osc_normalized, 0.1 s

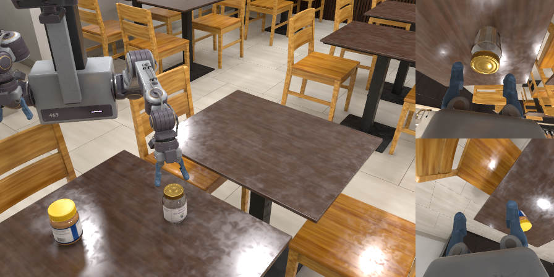R 345 -129 1022, 0 0 -100, 0 100 0, 72. L 562 325 889, 35 7 -94, -20 98 0, 72. Base. Camera 1436 287 1591, -83 14 -54, 17 99 0

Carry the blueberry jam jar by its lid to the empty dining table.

[0.000, 0.000, 0.000, 0.000, 0.000, 0.000, -1.00, 0.019, 0.003, -0.036, 0.000, 0.000, 0.000, -1.00, 0.000, 0.000, 0.000]
